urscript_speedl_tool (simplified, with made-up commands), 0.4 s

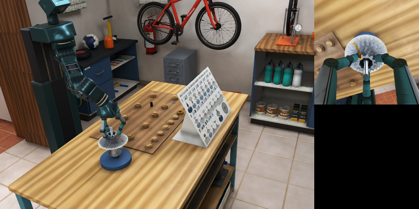R -253 688 1124, 0 100 0, -99 0 -11, 49, tips 0 -34 152, 27 16 153, -29 17 153. Base. Camera 849, -3 45 89, 100 7 0

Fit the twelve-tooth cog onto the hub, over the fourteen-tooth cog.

speedl(in_tool([0.000, 0.000, 0.000, 0.00, 0.00, -0.02]), a=5)
rq_move(158)
set_thumb([0.000, -0.012, 0.000])
set_index([0.012, 0.008, 0.001])
set_middle([-0.011, 0.007, 0.000])
set_base([0.000, 0.000, 0.000])
